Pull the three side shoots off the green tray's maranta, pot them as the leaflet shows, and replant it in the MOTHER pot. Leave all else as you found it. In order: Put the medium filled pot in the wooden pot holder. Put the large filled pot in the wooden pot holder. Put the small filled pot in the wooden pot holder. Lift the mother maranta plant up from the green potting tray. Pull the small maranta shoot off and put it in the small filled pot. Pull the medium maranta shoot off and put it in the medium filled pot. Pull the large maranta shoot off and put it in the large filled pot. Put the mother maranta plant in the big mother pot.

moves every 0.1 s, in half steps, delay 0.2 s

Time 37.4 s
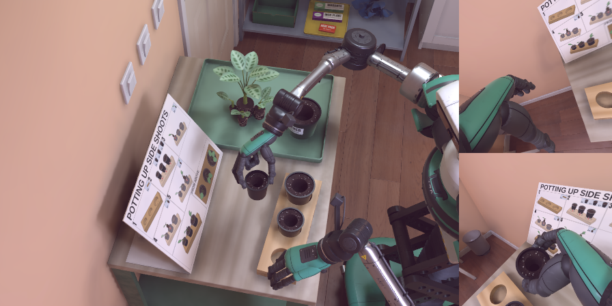C555 R511832457511575434401500484054t514512624i523582625m506581625r490542556l478541551e583811559 L531820394501600500600499505096t515512623i521394624m504394625r487393622l472396602e605815341

R541574422500484500500
R539572422500482500500
R538572424500482498500e474524456
R531560436500486500500
R524544451500490500500
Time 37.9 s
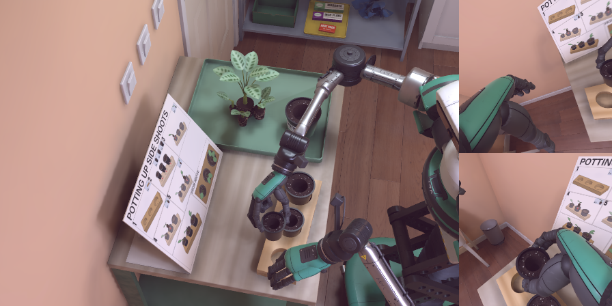C555 R521852437522574436405501468054t514512624i523582625m506581625r490542556l478541551e577818549 L531820394501600500600500505096t515512623i521394624m504394625r487393622l472396602e605815341

R515528471500494500500
hold
hold
hold
R500498500
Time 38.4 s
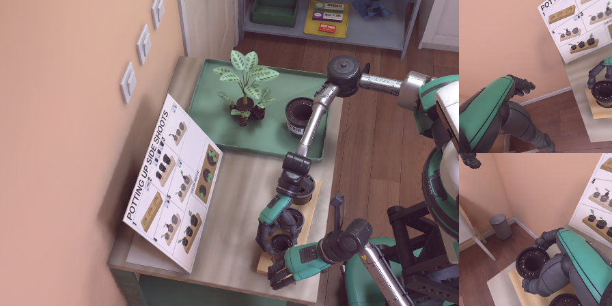C555 R525858430525574438407501464054t514512624i523582625m506581625r490542556l478541551e574821545 L531820394500600500600500505096t515512623i521394624m504394625r487393622l472396602e605815341

R500500500
R500512498
R500524498502500502500
R500528498t503519498i499489499r500501500
R500526500
R502526500
